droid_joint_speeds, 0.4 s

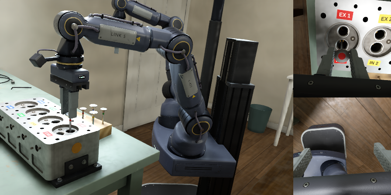R joints -14 5 6 75 -20 106 15, 381 -230 254, 0 0 -100, 0 -100 0, 110. L joints 9 26 -13 51 -13 97 19, 493 449 162, 0 0 -100, 67 -75 0, 27. Torso joints 302. Base. Camera 372 1124 419, -12 -95 -29, -99 9 10

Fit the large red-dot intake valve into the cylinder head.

[0.00, 0.00, 0.00, 0.00, 0.00, 0.00, 0.00, 0.00, 0.01, -0.01, 0.00, 0.08, 0.00, -0.08, 0.01, 1.00, 0.000, 0.000, 0.000, 0.000]
